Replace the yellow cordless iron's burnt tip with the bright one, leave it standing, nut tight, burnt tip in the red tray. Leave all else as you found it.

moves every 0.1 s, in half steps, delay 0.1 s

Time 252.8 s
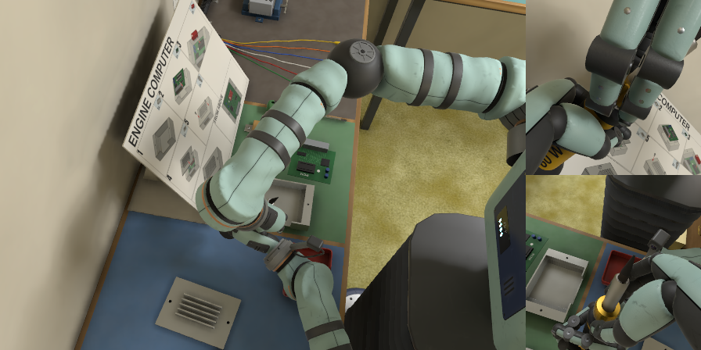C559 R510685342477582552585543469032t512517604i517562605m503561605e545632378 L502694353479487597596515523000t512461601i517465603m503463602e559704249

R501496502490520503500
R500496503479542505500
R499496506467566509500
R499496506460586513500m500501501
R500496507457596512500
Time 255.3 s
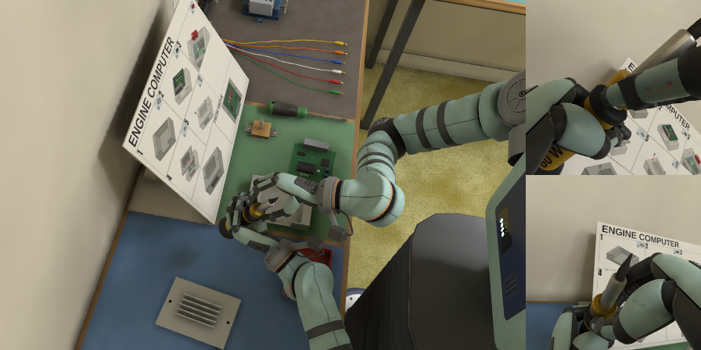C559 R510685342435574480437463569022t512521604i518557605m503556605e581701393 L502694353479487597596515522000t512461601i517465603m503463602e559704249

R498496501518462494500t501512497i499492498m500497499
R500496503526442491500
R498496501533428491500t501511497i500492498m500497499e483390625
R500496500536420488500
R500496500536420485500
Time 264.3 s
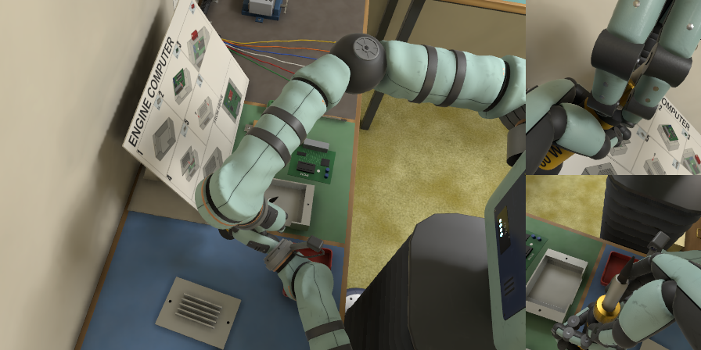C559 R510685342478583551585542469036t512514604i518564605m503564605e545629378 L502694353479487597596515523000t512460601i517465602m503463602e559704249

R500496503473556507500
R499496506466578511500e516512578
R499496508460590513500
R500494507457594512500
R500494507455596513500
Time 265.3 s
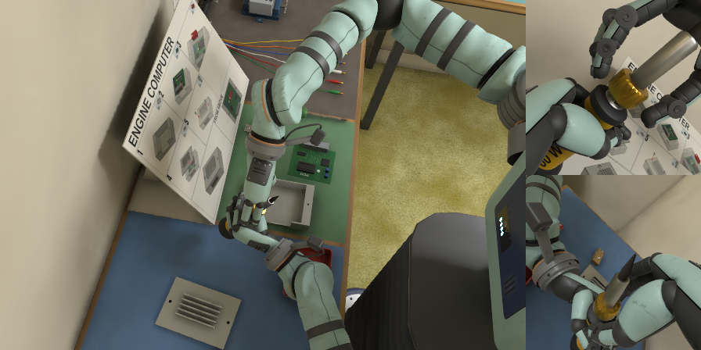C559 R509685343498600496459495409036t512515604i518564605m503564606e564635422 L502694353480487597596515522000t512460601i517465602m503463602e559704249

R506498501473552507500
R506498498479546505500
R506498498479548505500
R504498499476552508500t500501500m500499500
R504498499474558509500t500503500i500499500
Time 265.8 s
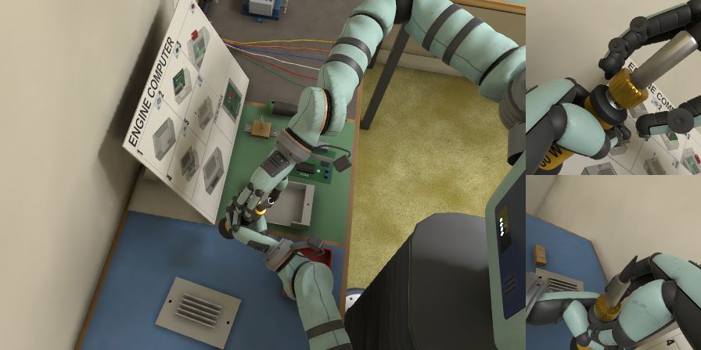C559 R510685342483596476421472446036t512515604i518564605m503564606e572641430 L502694353480487597596515522000t512460601i517465602m503463602e559704249

R504500499472564509500t501508499i500496500m501497499
R504500499470570510500t500503500i500499500m500499500
R504498499468576511500t500499500m500499500
R505498496466578511500t500503500i500496500m500495500
R506500495466578511500
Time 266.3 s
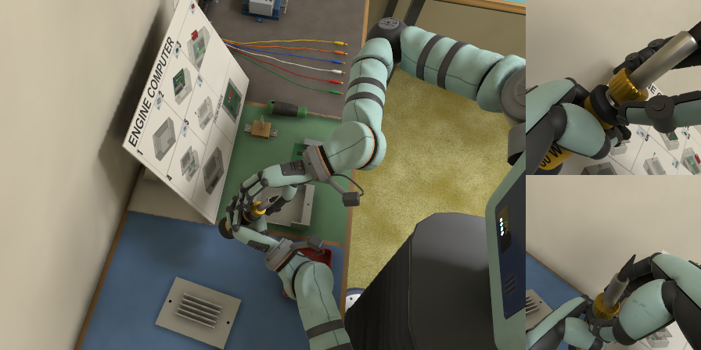C559 R510685343457585469410459511030t513519604i518562605m503562605e574666424 L502694353479487597596515522000t512460601i517465602m503463602e559704249

R506500495470572510500t500504500i500495500m500495500
R505500494476560508500t500503500i500495500m500496500
R505500494486540505500i500499500m500499500
Rt501507498i500497499m500499499
R502500499506490498500t502512497i499494498m500498499e501494514
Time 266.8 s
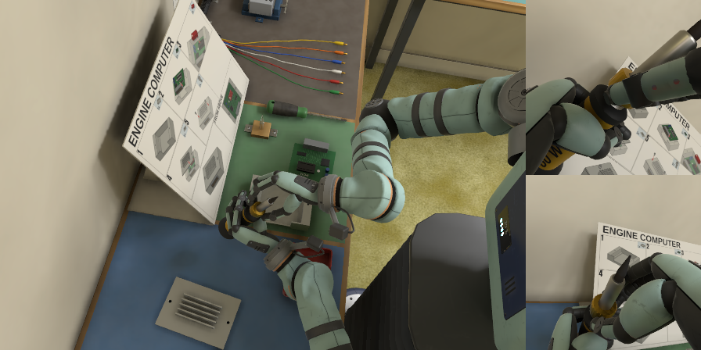C559 R510684343435574480437464569022t512521604i518557605m503555605e575694398 L502694353480487597596515522000t512460601i517465602m503463602e559704249

R498498501515466496500i499493498m500498499
R498496501524446495500t502511497i499491498m500496499
R498496501531430492500t501511497
R498496501534424489500
R497496500536422488500i500490497
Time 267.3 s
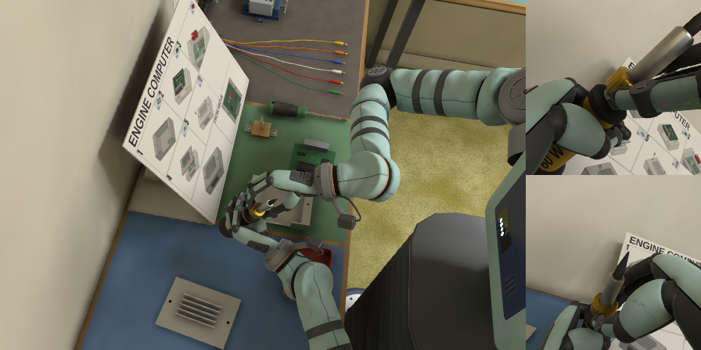C559 R510685342447580471416457535019t513524604i517557605m503554604e574679416 L502694353480487597596515522000t512460601i517465602m503463602e559704249

R499496498534422489500
R499496498532426489500
R498496497529432489500e490398517
R498496497526440491500
R500496497522448493500
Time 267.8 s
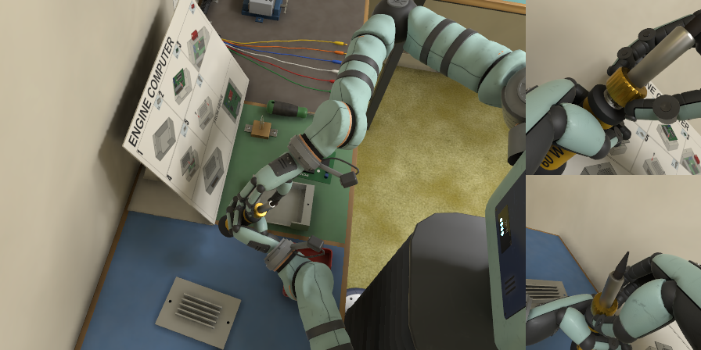C559 R510685342477593473415467460018t513524604i518556605m503554604e574649430 L502694353479486597596516523000t512460601i517465602m503463602e559704249

R500496497520452493500
R500496497521454492500t500509498i499492498m501498500
R499498496522452493500t500508499i499493499
R501498494527442493500t500507499m500499500
R502498493533426491500t500508498i500493498m500498499
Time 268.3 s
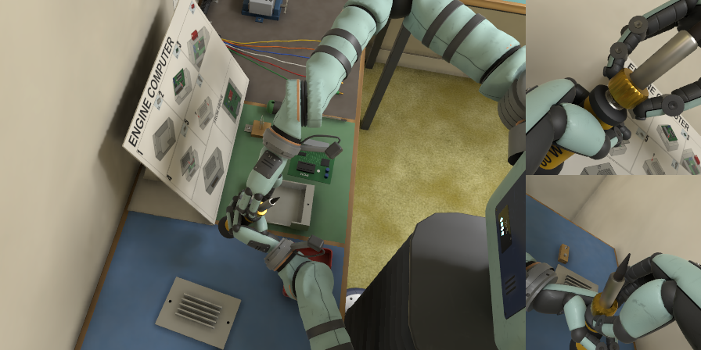C559 R509684343493599486442485420019t513524604i518557605m504554605e568633426 L502694353479486597596516523000t512460601i517465602m503463602e560704249

R503500490539412489500t500509497i500491497
R503500490543404488500t500510497m500497499
R504500489545402487500t501511497
R507500490546400488500t502512497
R510500493546402488500
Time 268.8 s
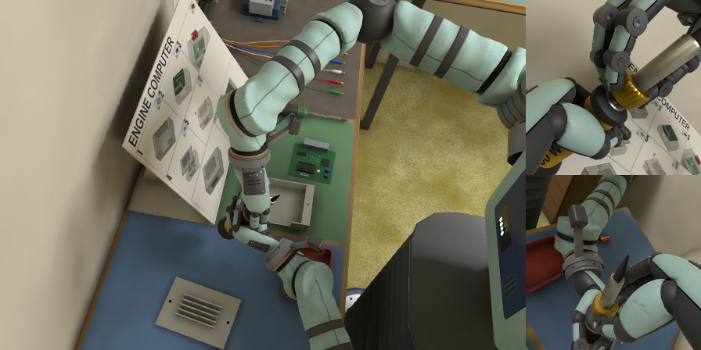C559 R509684342501598521520521404019t511523604i518556605m503554604e553632405 L502694353479486597596516523000t512460601i517465602m503463602e560704249

R509500496546404488500
R508500497540416490500t501506499i500496499m500499500
R506500498531434492500t499500500i500501500m500501500
R506500501519458496500t500499500
R504500502509484498500t500499500i500502500m500502500
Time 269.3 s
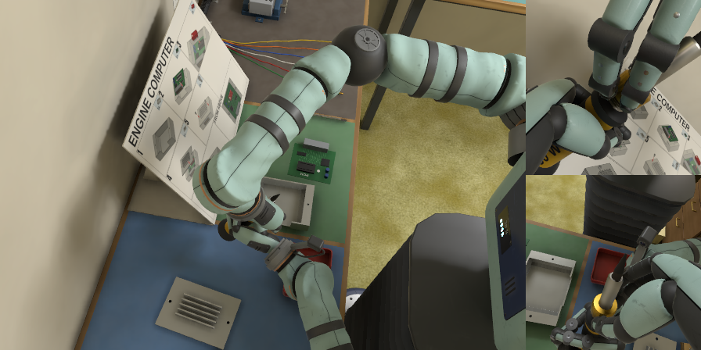C559 R510684341480585549582541461020t512522604i518556605m503554604e545628380 L502694353479486597596515523000t512460601i517465602m503463602e560704249

Rt500498500i500502500m500503500
Rt500497500i500504500m500504500
Rt501493499i500506500m500507500
Rt501494500m500506501
Rt501496500m501505501
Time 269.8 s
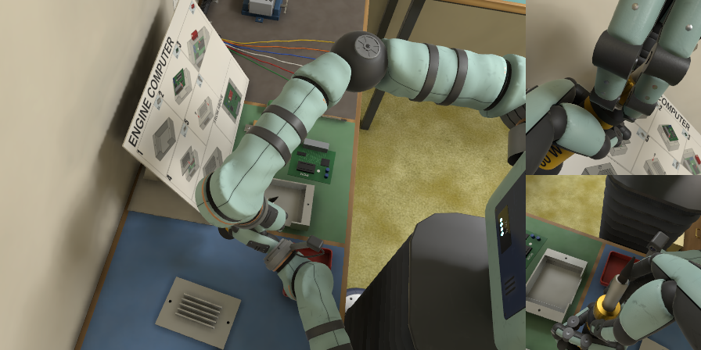C559 R510685342478583551585542469029t511518604i518561605m503559604e545628378 L502694353479487597596515523000t512460601i517465602m503463602e559704249

hold
R503496500494512502500
R501496502485534506500
R500496503474558509500
R499496506464578509500e516510578
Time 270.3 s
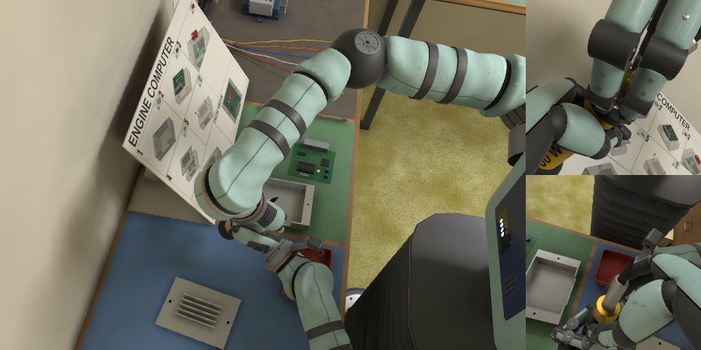C559 R510685341482586549580542456037t512514604i518564605m504564605e545629381 L502694353479487597596515523000t512460601i517465602m503463602e559704249

R499494508458590511500
R500494507455596513500
R500494507455598513500
R502496506455598513500
R504496505455596513500e563510592
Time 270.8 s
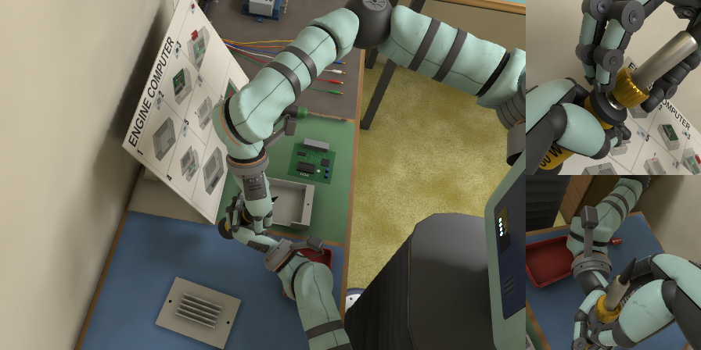C559 R509684342502598519511519402037t512514604i518564605m504564605e554633408 L502694353479487597596515522000t512460601i517465602m503463602e559704249

R504496505458590514500
R504498505464578512500
R506498501470562507500
R507498500475550506500
R506498498478544507500
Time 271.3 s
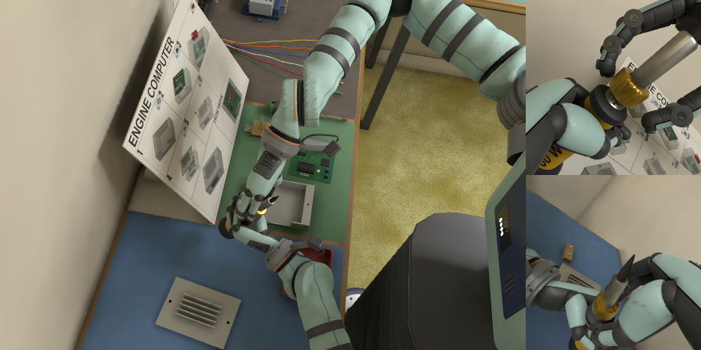C559 R509684343492598485438483424037t512514604i518564605m504564605e569632426 L502694353479487597596515522000t512460601i517465602m503463602e559704249

R506498498479546505500
R504500499478550507500t500501500m500499500
R503498500474558509500t500503500
R504498499472564509500t501507499i500497500m500498499
R506500498470570510500t500502500i500499500m500499500
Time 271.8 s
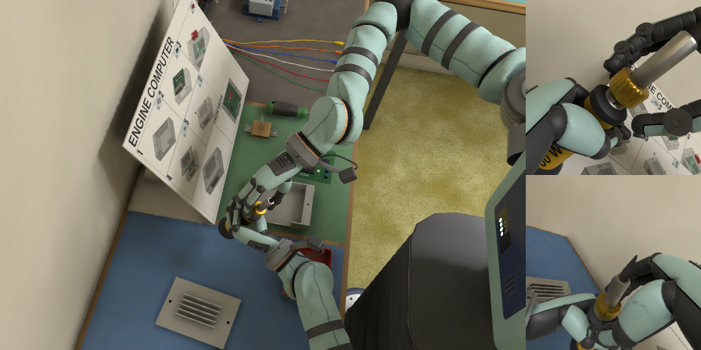C559 R510685343475592471412466466036t512515604i518564605m504563605e573647430 L502694353479487597596515522000t512460601i517465602m503463602e559704249

R506500498467576512500t501506500i500496500m500497500
R505498496466578511500t500500501i500499501
R506500495466578511500t500503500i500496500m500495500
R506500495470572510500t500503500i500496500m500495500
R505500494476560508500t500504500i500495500m500495500e517612385
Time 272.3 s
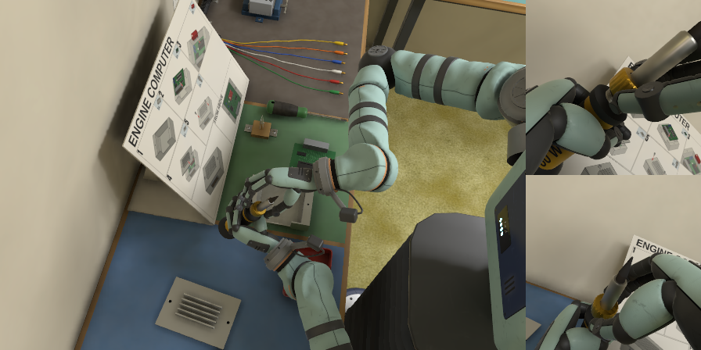C559 R510684343445579472419459542027t513520605i518560605m504560605e572678415 L502694353479487597596515523000t512460601i517465602m503463602e559704249

R504500495486540505500t500501500i500498500m500499500e522578412
Rt500504499i500498499
R502500499507490500500t501509497i499495498m500499499
R500498500515466496500t501513496i499493498m500497498
R498496501524446492500t501511497m500497499
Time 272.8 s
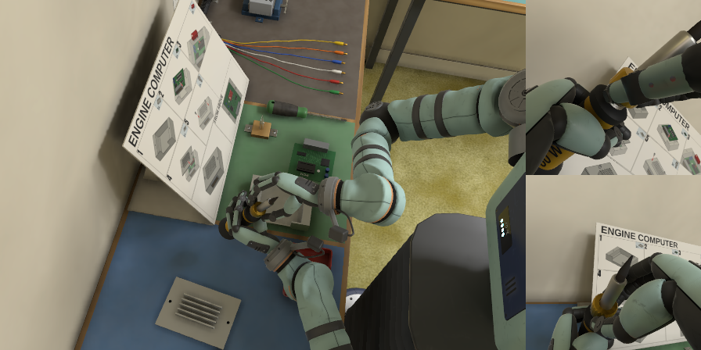C559 R510684342436574480435462566021t513523604i518557605m504556605e575693400 L502694353480487597596515522000t512460601i517465602m503463602e559704249

R498496501533430491500t501511497i500492498m500497499e487376614
R498496501534422489500
R498496501535420487500
R499496498533422488500
R499496498532426489500
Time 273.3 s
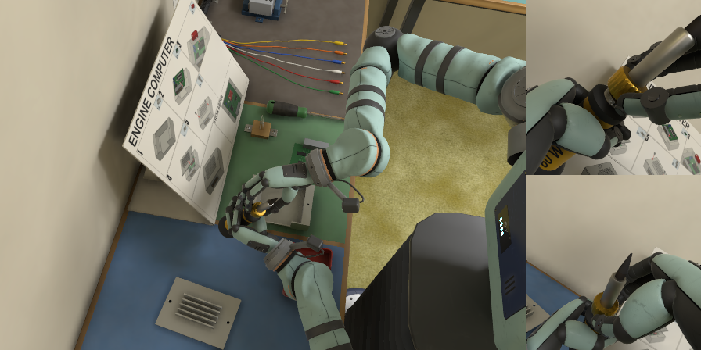C559 R510685342460586469409459502019t513524604i518557605m504555604e574663425 L502694353480486597596515522000t512460601i517465602m503463602e559704249

R499494498530432490500
R498494497526440491500
R499496496522446493500
R500496497521454495500
R500496497520456493500
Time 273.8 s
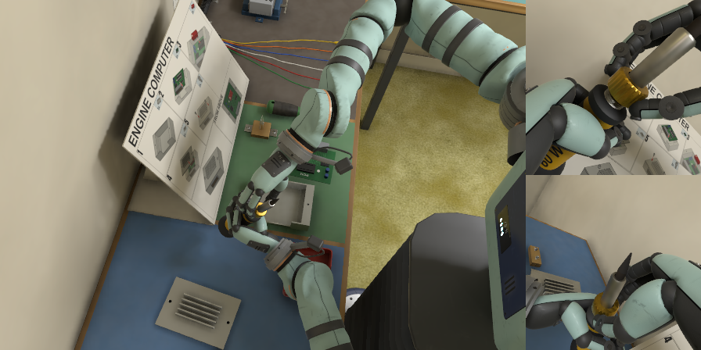C559 R510685342485596477424474440019t513524603i518557605m504555604e572639429 L502694353479486597596515523000t512460601i517465602m503463602e559704249

R499496496521454495500
R499498496527444493500
R501498494533428491500
R501498492539414489500
R503498490542406486500
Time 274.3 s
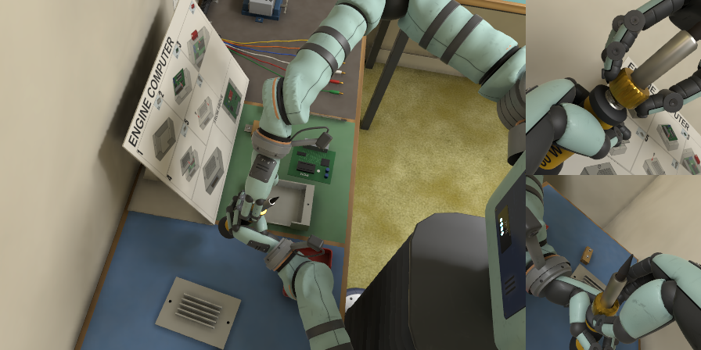C559 R509684343498600497464496407019t513524604i518557605m504555604e564631421 L502694353479486597596515523000t512460601i517465602m503463602e559704249

R504498489545402487500
R507500490546400488500
R508500491546402488500
R508500494545404487500t501510498
R508500497540416490500t501505499i500496499m500499500
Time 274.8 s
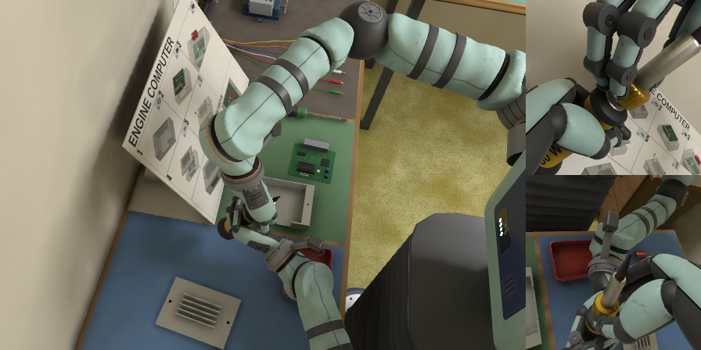C559 R509684342494593536553534422019t512524604i518556605m504555604e548629393 L502694353479486597596516523000t512460601i517465602m503463602e560704249

R506500498532434493500t500501500i500501500m500501500
R506498501519460496500t500499500i500502500
R506498501509484498500i500502500m500502500
Rt500498500i500502500m500503500
Rt501497500i500504500m500504500
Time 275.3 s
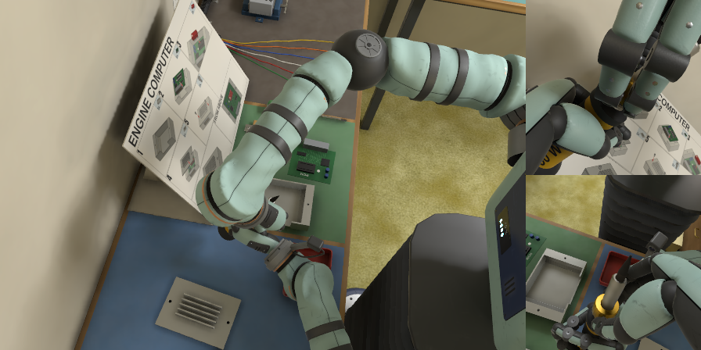C559 R510684341477583550585542469023t511522604i518558605m504556604e545628378 L502694353479486597596515523000t512460601i517465602m503463602e559704249

Rt501494500i500504500m500506500
Rt501494500i500504500
Rm500504501
R503494500494510502500
R503490500486528505500e503492520
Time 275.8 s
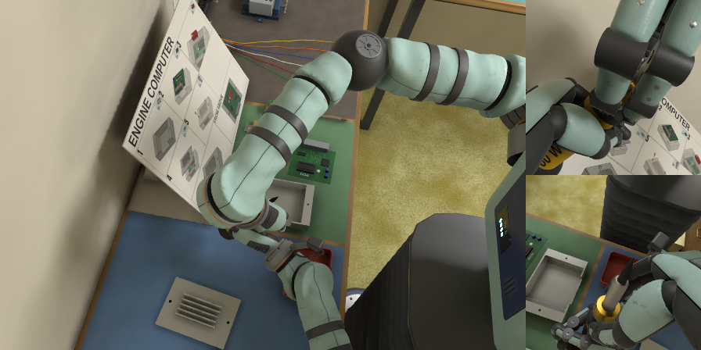C559 R510684342477583551585542469035t512515604i518563605m504563605e545628378 L502694353479487597596515523000t512460601i517465602m503463602e559704249

R506484501478548507500e507492542
R507478502469568508500
R508478504462580513500t500505501i500496501m500495500
R511478504460584520500
R511480504461580529500t500505500i500496500m500495500
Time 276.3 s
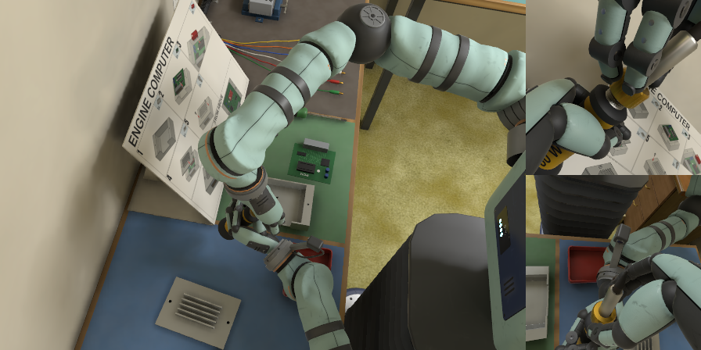C559 R511681341493593537553535423035t513515604i518563605m504563605e549626394 L502694353479487597596515522000t512460601i517465602m503463602e559704249

R510484503465572533500t500502500m500499500
R511488502470562537500t501507498i500495499m500497499
R510492500476554538500t500502500i500499500m500499500
R509494498478548534500t500506499i500496500m500498500
R509496498481542531500t500509498i500494499m500496499
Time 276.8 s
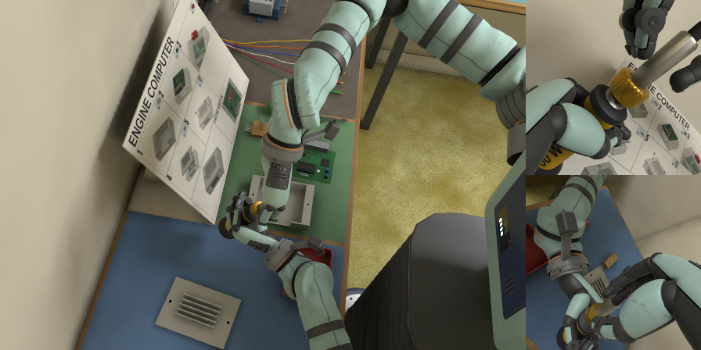C559 R513678341479596516485513402022t513523604i518557605m504558605e562626418 L502694353480487597596515522000t512460601i517465602m503463602e559704249

R508494497484536529500t500501500i500499500m500499500
R508494497486532525500t500496501i500502500
R506496498489524518500i500504501
hold
R502496499m500501500
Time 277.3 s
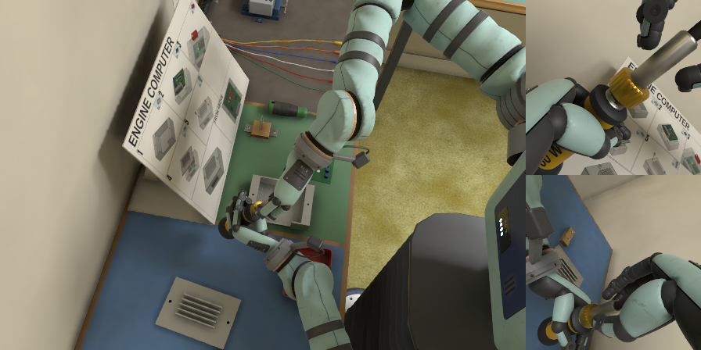C559 R514677341460591511454491412020t513523604i518556605m504556605e568628425 L502694353479487597596515522000t512460601i517465602m503463602e559704249

hold
hold
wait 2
R502496496
hold
R502498499500502500500
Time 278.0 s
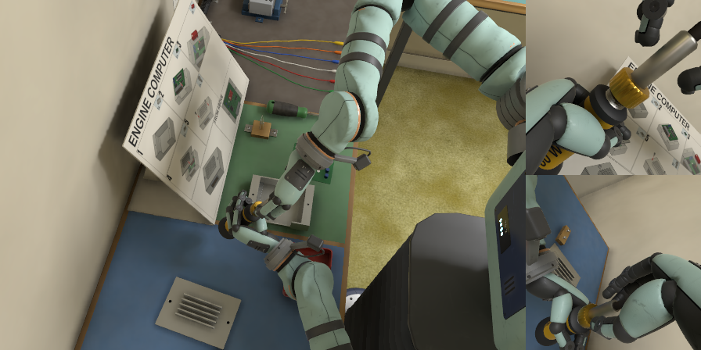C559 R514677341459591511453490412023t513522605i518557605m504557605e567628424 L502694353479487597596515523000t512460601i517465602m503463602e559704249

R502498499
hold
hold
R501496502498498501500
R500496503t500503500i500497500m500498500
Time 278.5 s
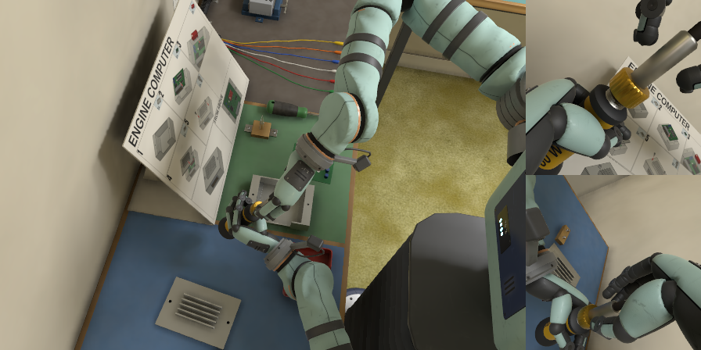C559 R514677341459591511453490413023t513522605i518557605m504557605e567629424 L502694353479487597596515523000t512460601i517465602m503463602e559704249

Rt500505500i500494500m500495500
Rt500505500
Rt500505500i500494500m500495500
Rt500505500i500495500m500495500
Rt500502499i500498499m500499500
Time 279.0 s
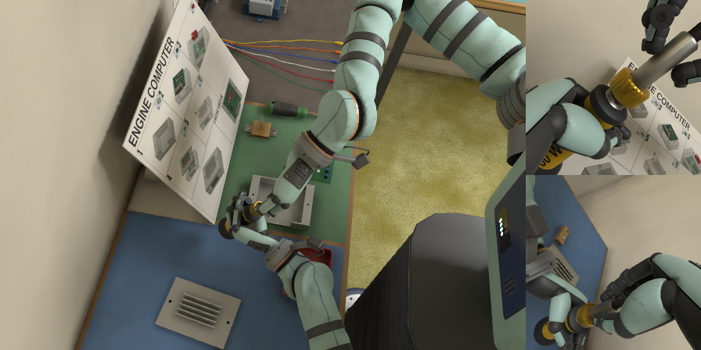C559 R513677341459591511453489412011t513527605i518551606m504552605e568629425 L502694353479487597596515523000t512460601i517465602m503463602e559704249

Rt500505498i500496498m500499499
hold
R503496498t500505499i500496499
R506490498t501505499i499496499
R508486497m500499500
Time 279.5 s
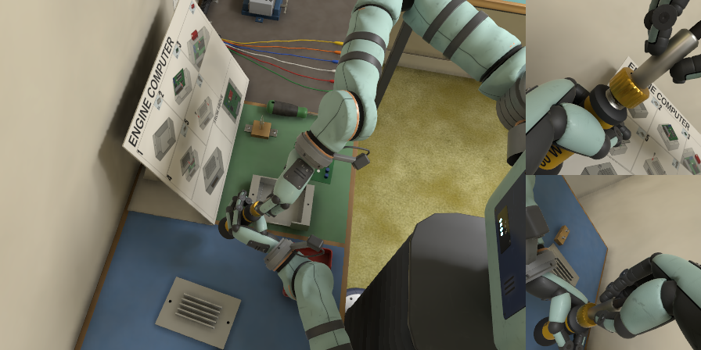C559 R513677341459591511453489412008t512529604i518550605m504550604e568629425 L502694353479487597596515522000t512460601i517465602m503463602e559704249

R508484497i499495499
R508482497
R508482497
R509484498t501505499
R510484497t501506498i500494498m500499500
